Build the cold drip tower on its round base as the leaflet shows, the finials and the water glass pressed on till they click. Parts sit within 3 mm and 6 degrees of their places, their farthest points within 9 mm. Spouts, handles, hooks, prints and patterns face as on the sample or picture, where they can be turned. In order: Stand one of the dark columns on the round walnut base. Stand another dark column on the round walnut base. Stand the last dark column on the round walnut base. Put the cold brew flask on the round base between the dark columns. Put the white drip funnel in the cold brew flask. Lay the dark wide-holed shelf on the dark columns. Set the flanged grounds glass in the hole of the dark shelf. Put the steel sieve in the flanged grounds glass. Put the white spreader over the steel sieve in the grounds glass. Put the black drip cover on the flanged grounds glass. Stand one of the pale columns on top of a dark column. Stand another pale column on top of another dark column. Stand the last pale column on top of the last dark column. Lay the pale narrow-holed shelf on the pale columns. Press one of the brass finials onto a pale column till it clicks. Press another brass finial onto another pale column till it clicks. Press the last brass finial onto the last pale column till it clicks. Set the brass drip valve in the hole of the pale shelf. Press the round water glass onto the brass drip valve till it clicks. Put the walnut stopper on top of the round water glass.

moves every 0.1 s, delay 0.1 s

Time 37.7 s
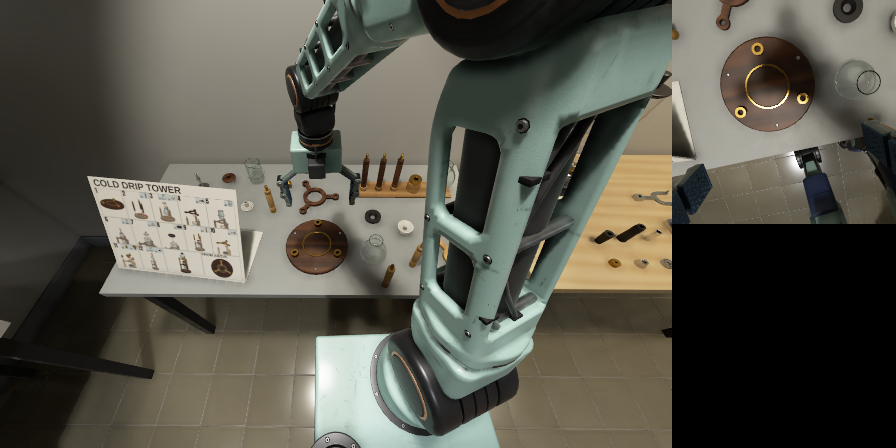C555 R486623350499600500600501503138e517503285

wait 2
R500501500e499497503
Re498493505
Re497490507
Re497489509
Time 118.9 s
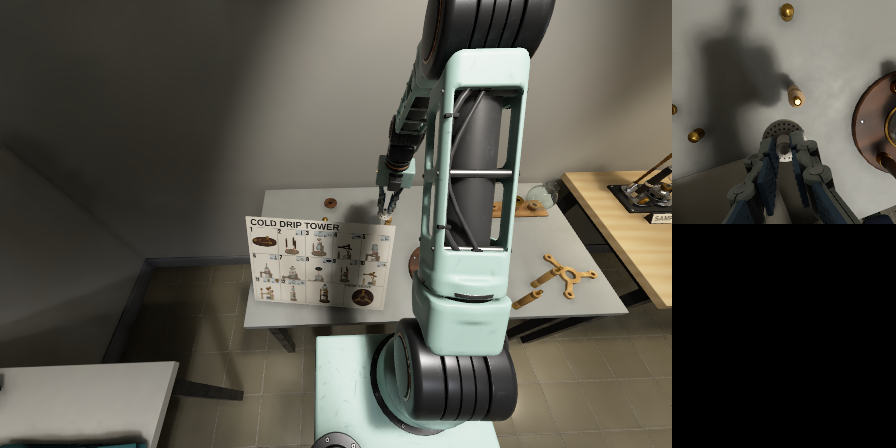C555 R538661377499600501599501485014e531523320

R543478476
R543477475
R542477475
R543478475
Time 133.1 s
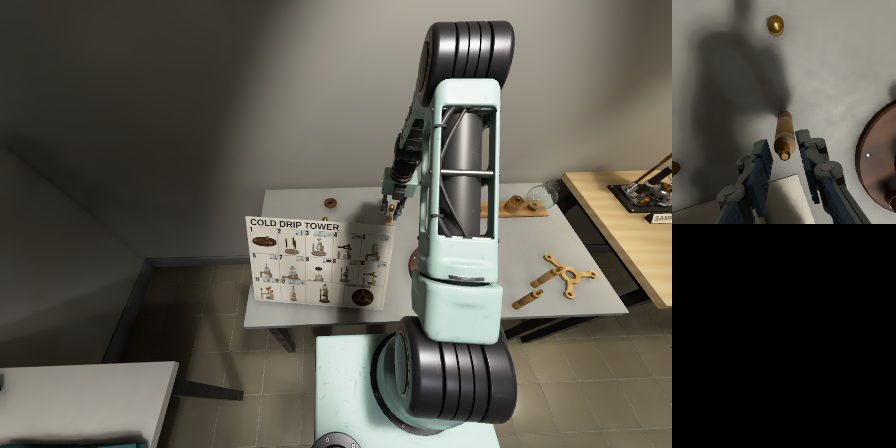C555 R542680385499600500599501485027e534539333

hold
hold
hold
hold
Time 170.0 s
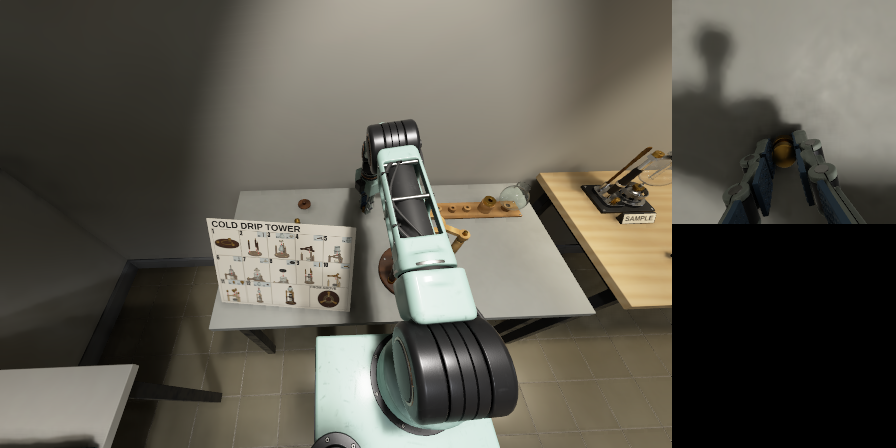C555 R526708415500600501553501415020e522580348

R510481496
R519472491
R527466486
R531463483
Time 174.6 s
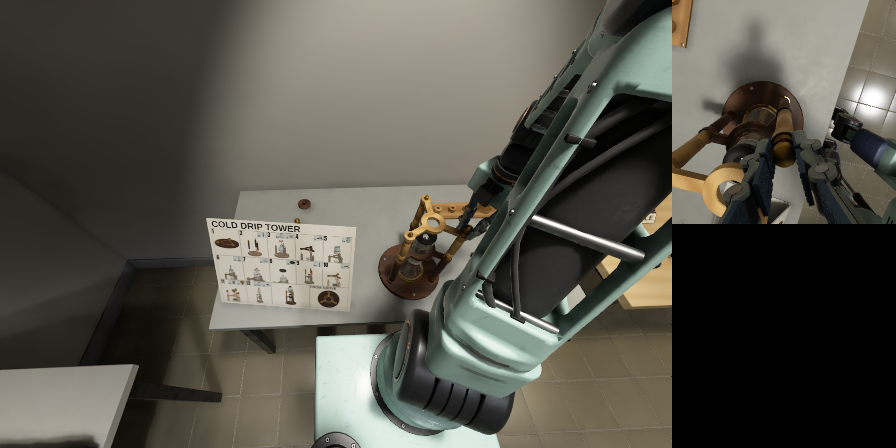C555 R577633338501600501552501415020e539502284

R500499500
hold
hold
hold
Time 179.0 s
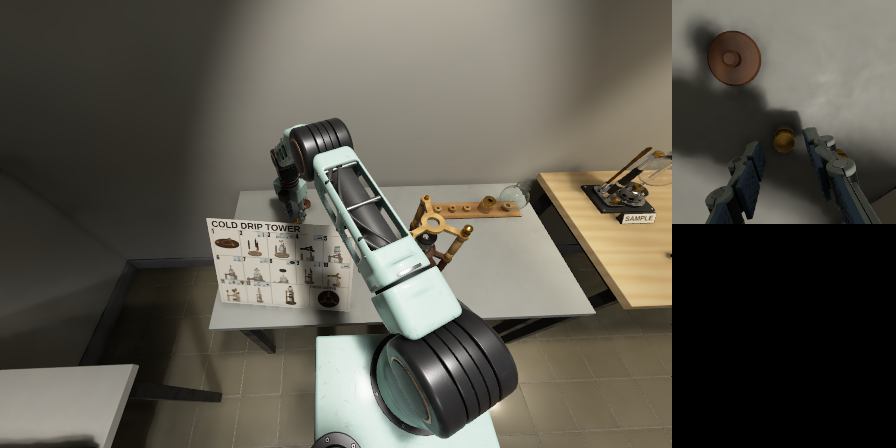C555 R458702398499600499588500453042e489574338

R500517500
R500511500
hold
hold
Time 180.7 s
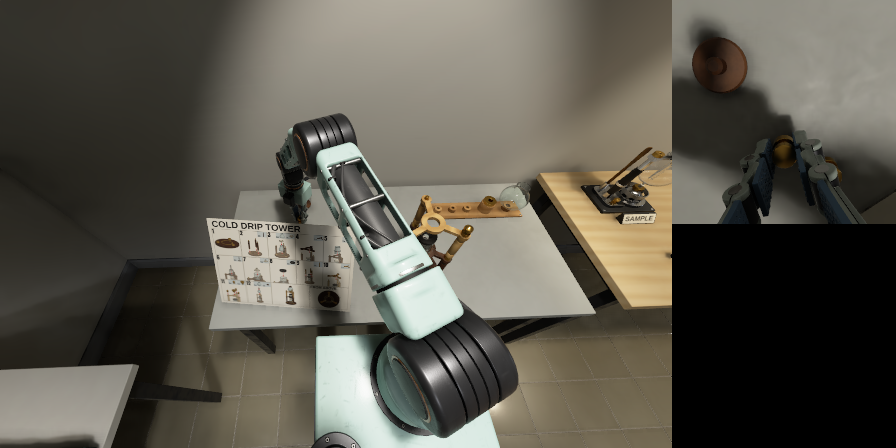C555 R463700397499600500588501453021e492570339

R540464487
R540464487
R540464488
R539465488
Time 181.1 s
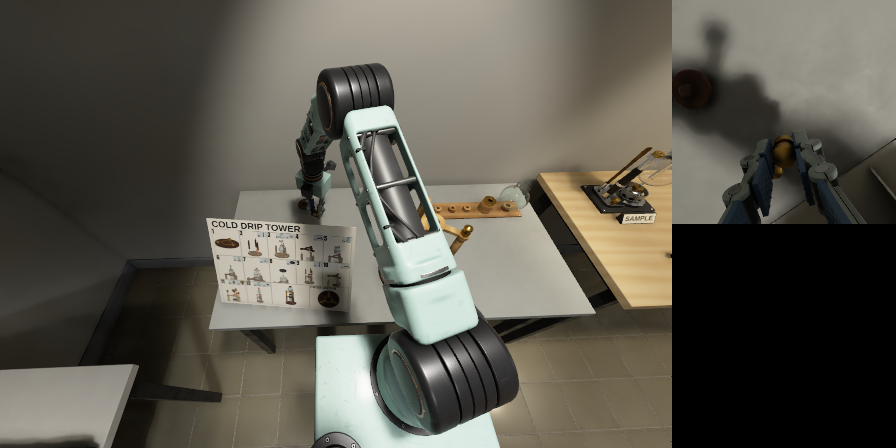C555 R480685391499600501588502453021e504549336

R539465488
R539465488
R541464488
R540465488
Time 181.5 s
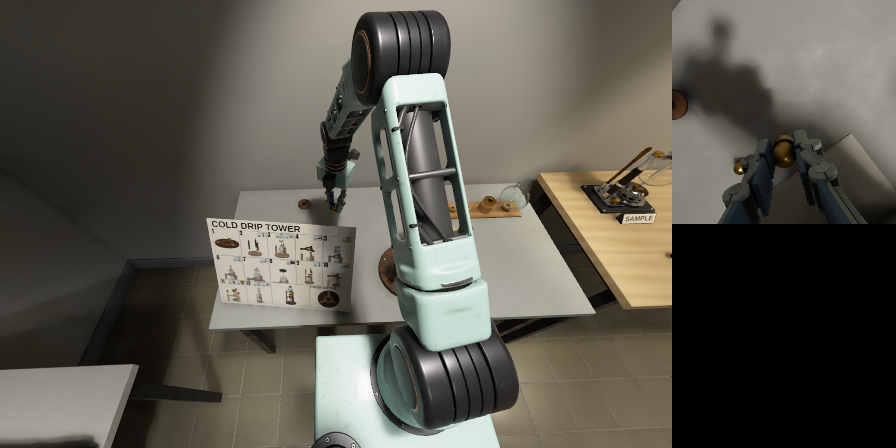C555 R497669386499600500588501453021e515533329

R540465488
R538465488
R539464488
R540464488
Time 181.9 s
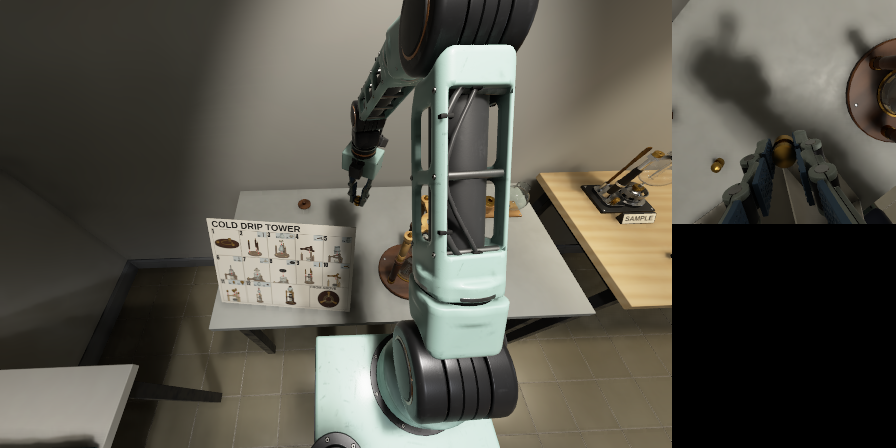C555 R515653381499600500588501453021e525521318

R539465488
R540465488
R540465487
R540468488
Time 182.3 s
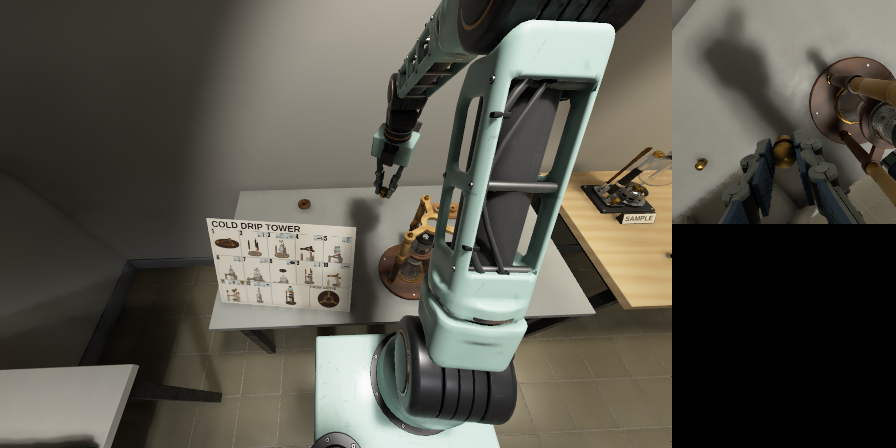C555 R533637375499600500588501453021e533512306

R543478488
R544490487
R538498488
R526501492
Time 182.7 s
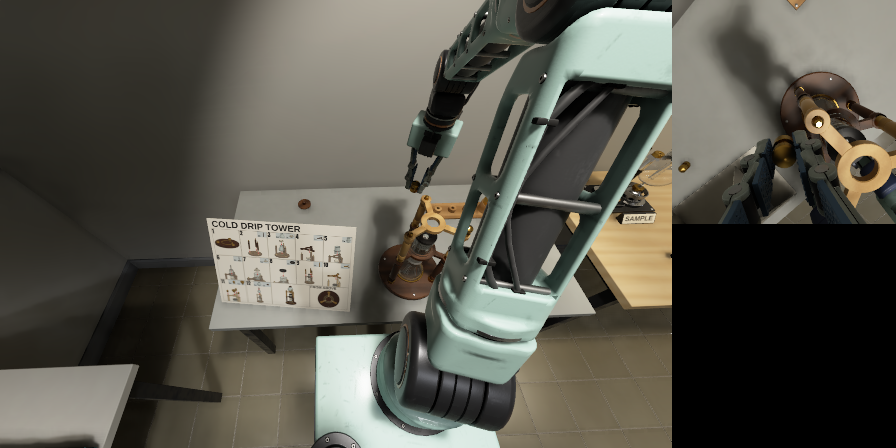C555 R552627370499600500588501453021e538508298

R513502496
hold
R500500500
hold
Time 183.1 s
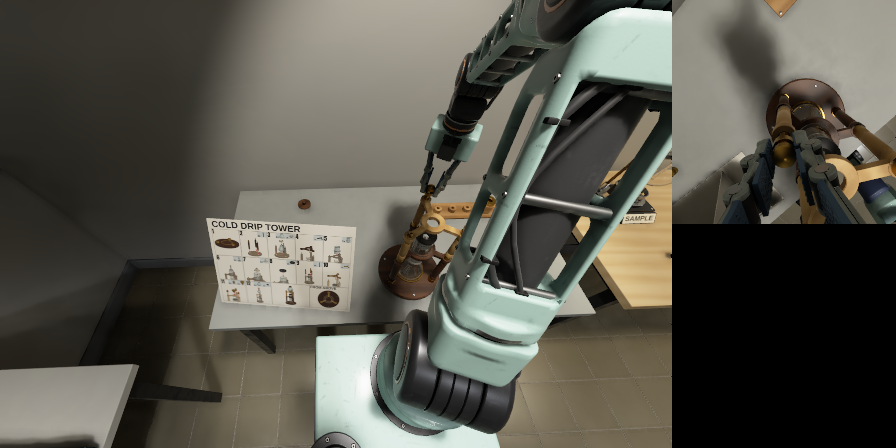C555 R559628367499600500588501453021e540508297

R500500500
R501504500
R501509500
R500512501
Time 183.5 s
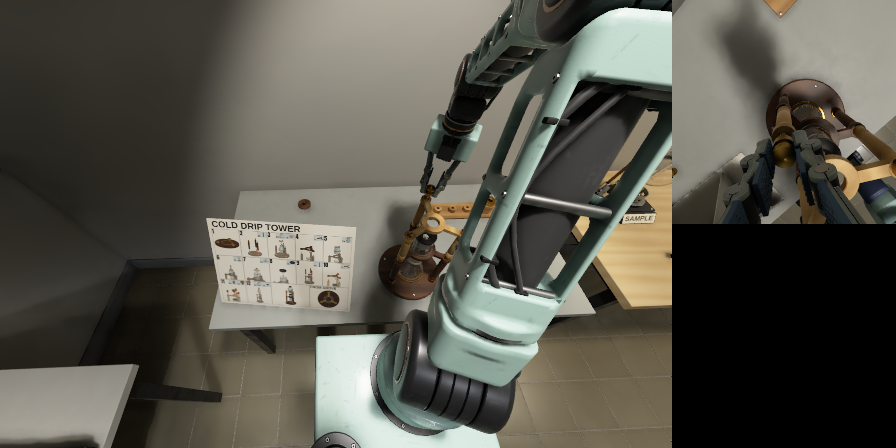C555 R559629367499600500588501453021e540508298

R500512500
R500511500
R500509500
R499510499
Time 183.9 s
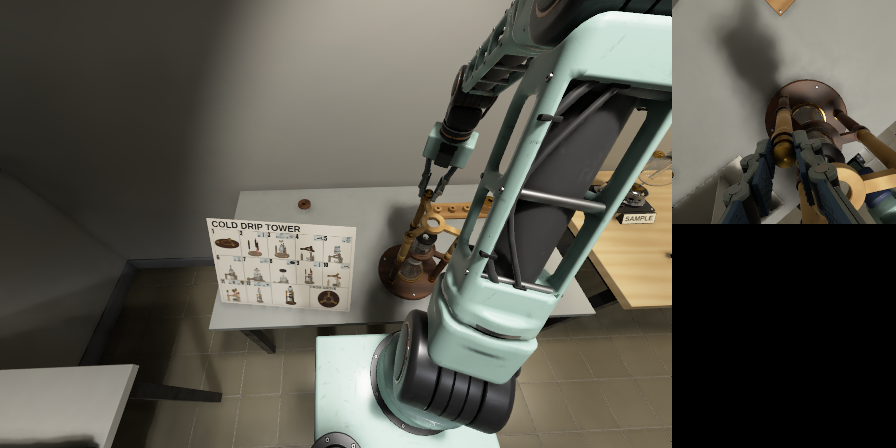C555 R559633368499600500588501453021e541509300

hold
R500509499
hold
R500508499
R500504499
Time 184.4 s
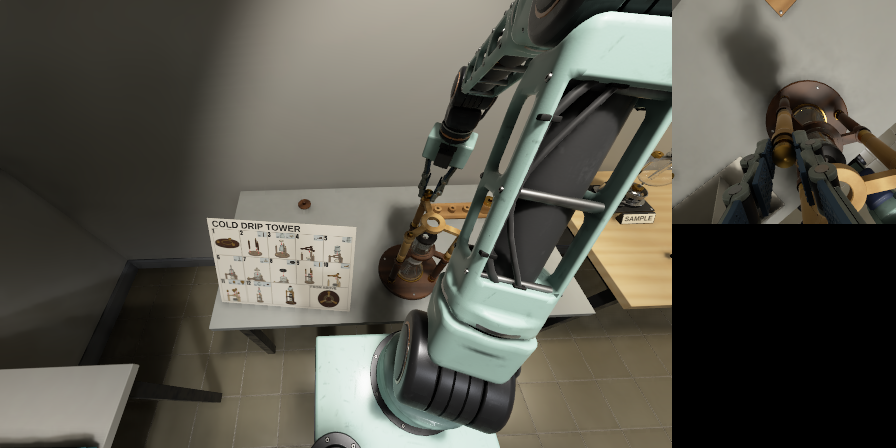C555 R559633368499600501588501453021e541509301

R500499499
R500498498
R500498499500500500500
hold
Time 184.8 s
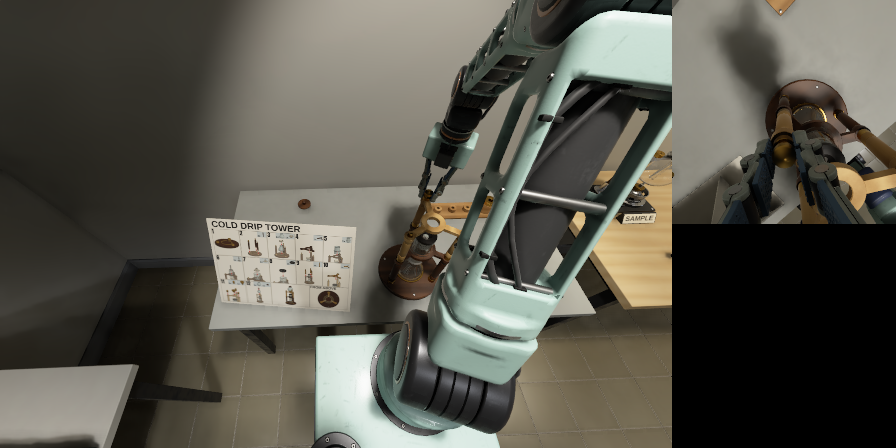C555 R559633367499600500588501453021e541509299

hold
R500500501
R500501501500500500513
hold
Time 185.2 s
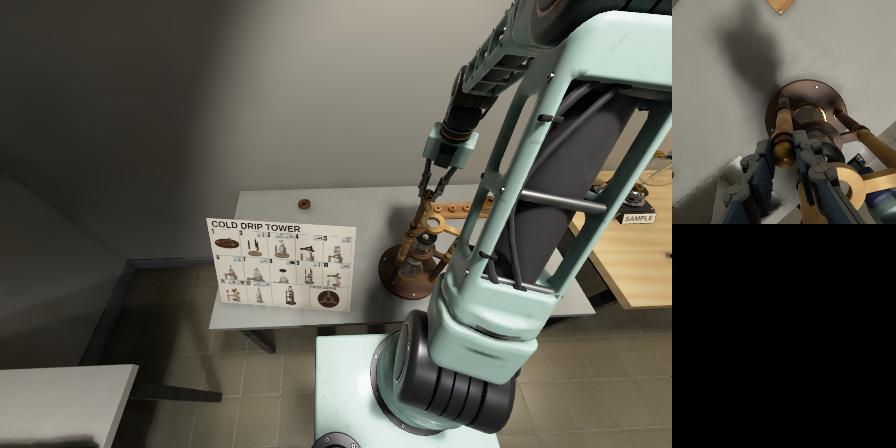C555 R559633367499600500588501453021e541509300

hold
hold
R500497500
R500485500
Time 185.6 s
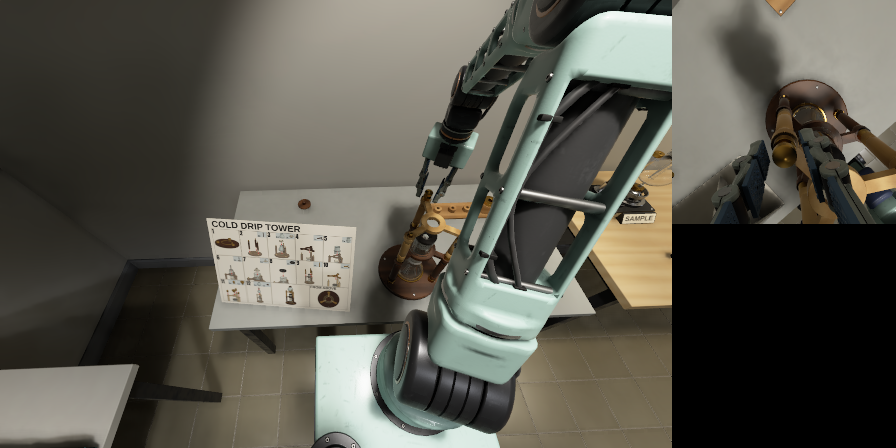C555 R559633367499600500588501453034e541509300

R497473500
R484470502500502500500
R469476504500503500508
R459493507499504500500
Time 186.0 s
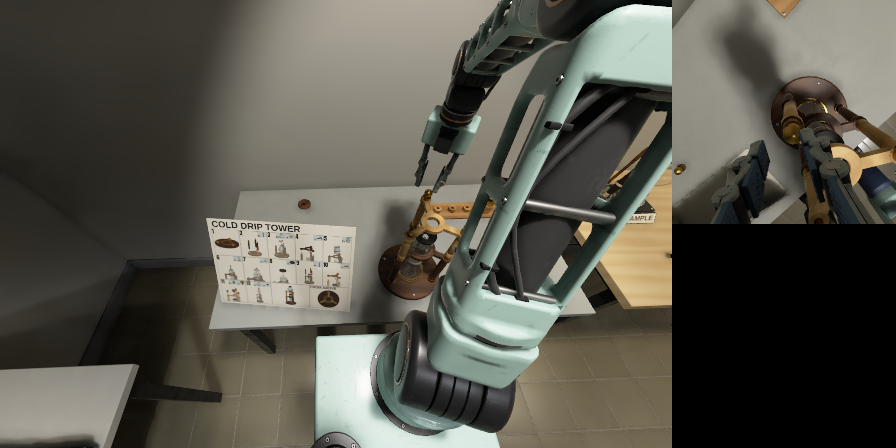C555 R554622368499600501587501451034e538506295

R456511507499505500500
R457525508500504500500
R461531507500504500500
R462533506500504500500
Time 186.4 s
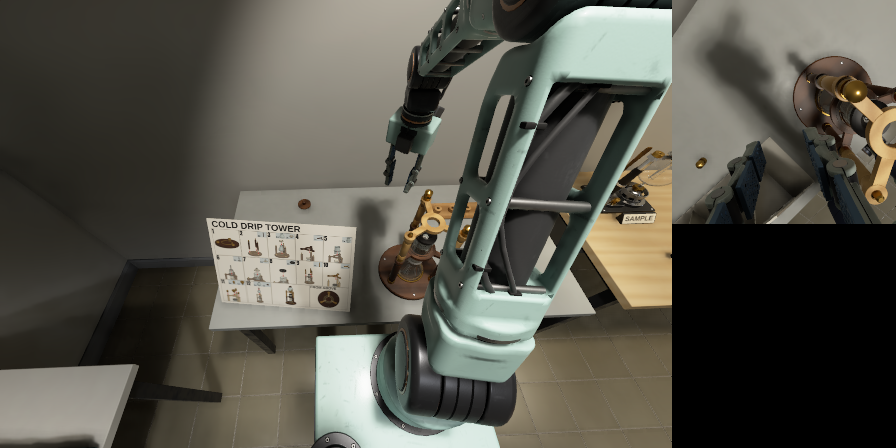C555 R535628371500600500584500446042e533507298

R462533506501504501500
R462533506501504501500e490514522
R463532506500504500500
R461534507500504500500
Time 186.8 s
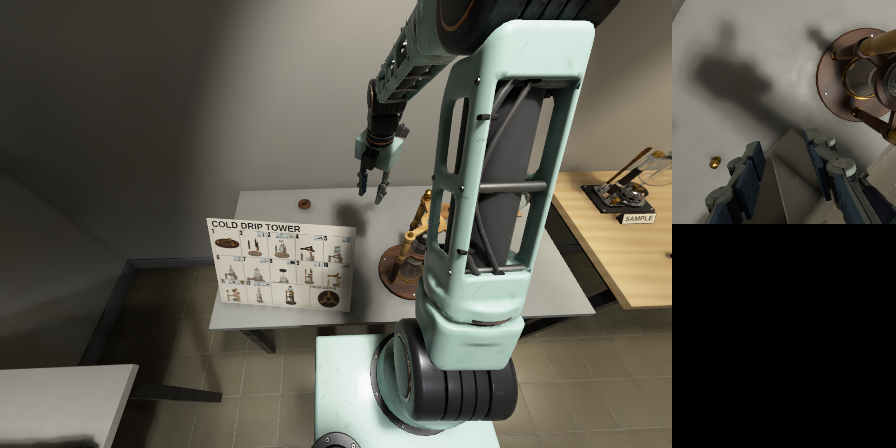C555 R518642374500600500580500440042e527512308

R460534507501504500500
R461533506501504501500
R462533506501504501500
R462533507501504500500
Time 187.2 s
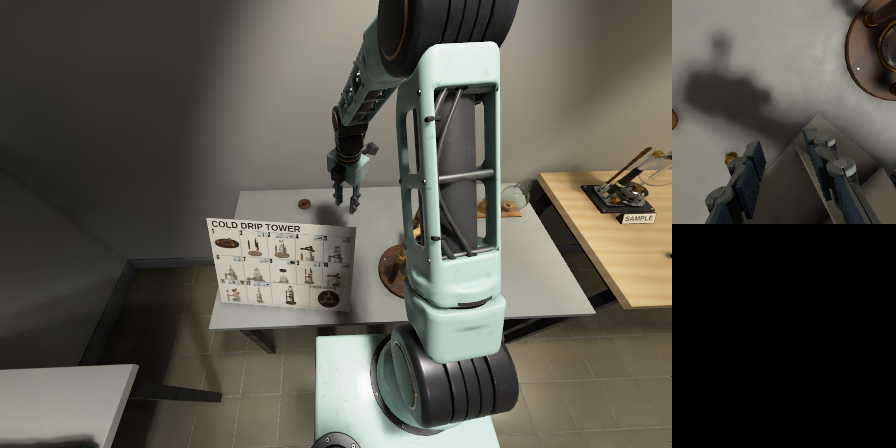C555 R501657377500600500576500435042e518521318

R462533506500504500500
R461534506500504501500
R463533506501503501500
R464534506501503500500
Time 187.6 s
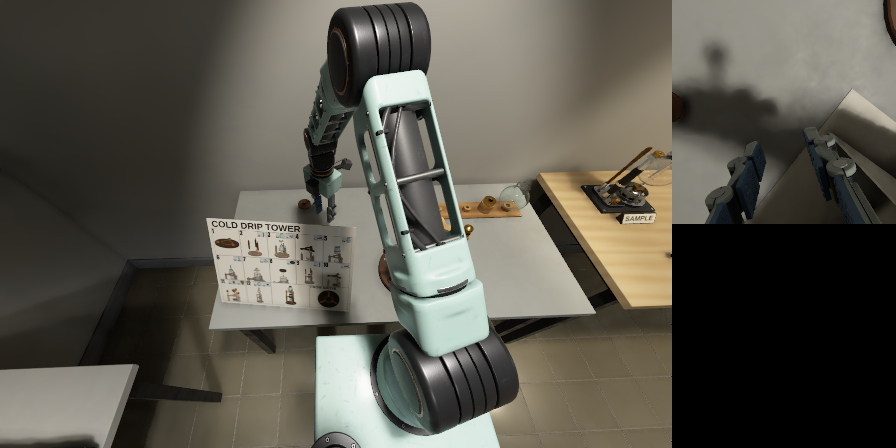C555 R484672379500600499572500431042e506533326

R466536506501504500500
R469538505501504500500
R471537505501503501500
R478529504501502501500
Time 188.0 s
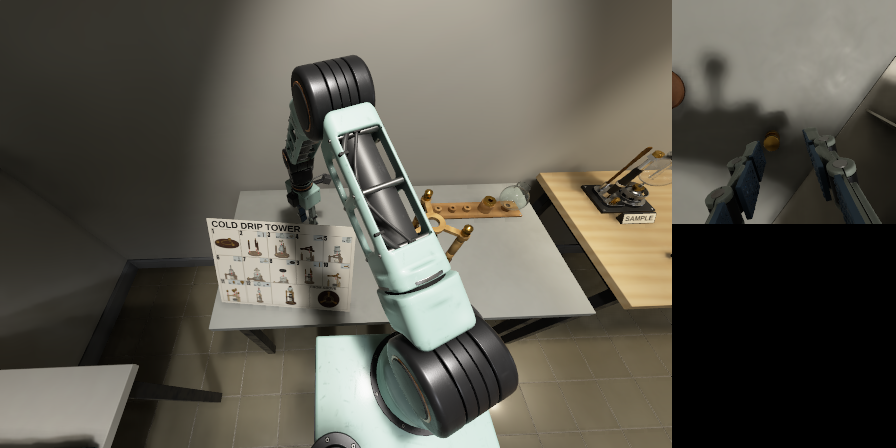C555 R470689382500600499568499427042e494548331

R486520502501502501500
R493509501
R498503500500500500500
hold
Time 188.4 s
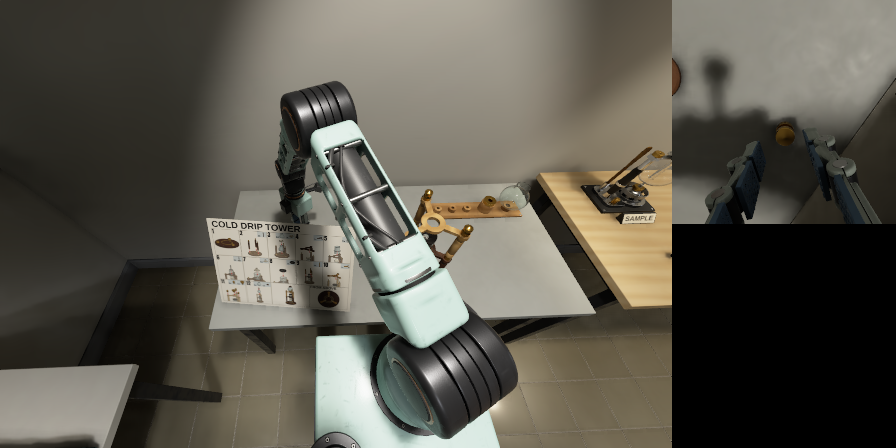C555 R464696383500600500567500425042e489557333

hold
R500507500
R500516500
R501521499
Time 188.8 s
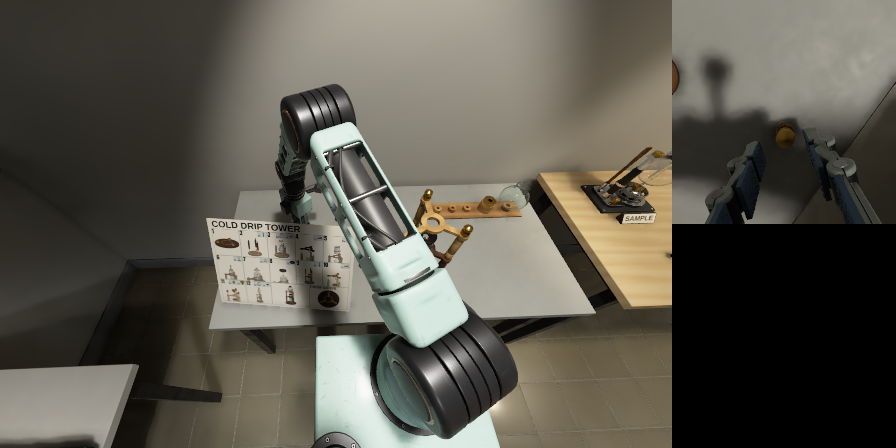C555 R464698383500600500567500426042e489558334

R501522499
R500518501501501501500
R500514500
R500507500
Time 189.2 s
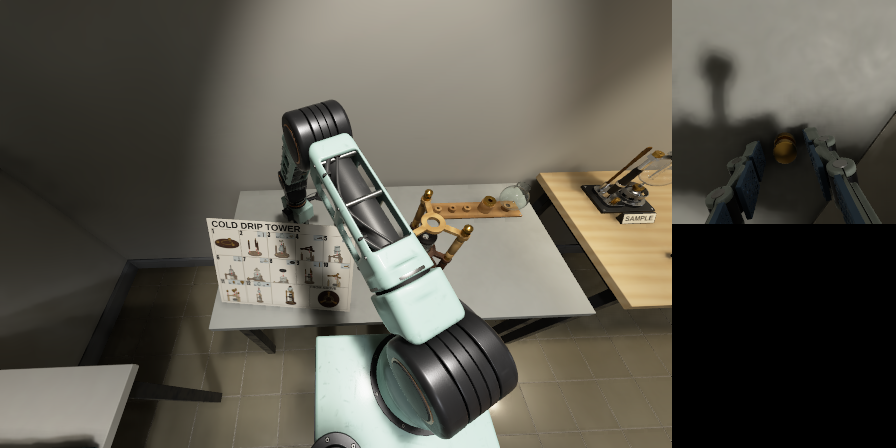C555 R464707382499600500566501425042e488565336

hold
R500500500
R500500500500500500468
hold
hold
